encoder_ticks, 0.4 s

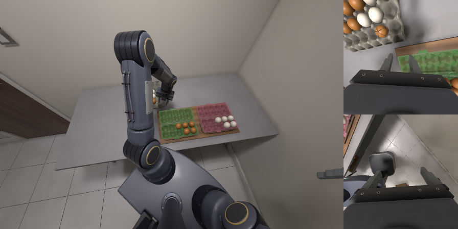R joints 19 -5 0 100 -19 79 -17, 326 -397 1156, 0 0 -100, 0 -100 0, 110. L joints 5 32 -17 106 -34 43 31, 408 383 917, -9 20 -98, 41 -89 -22, 43. Torso joints 568. Base. Head 35 58. Camera 28 39 1567, 43 30 -85, 57 -82 0
2268,1990,2044,3182,1830,2948,1854,110,2107,2412,1850,3252,1664,2536,2399,43,568,0,0,2048,2447,2708

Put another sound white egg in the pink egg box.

2268,1990,2044,3183,1830,2948,1854,110,2233,2481,1849,3038,1757,2622,2326,43,568,0,0,2048,2446,2708
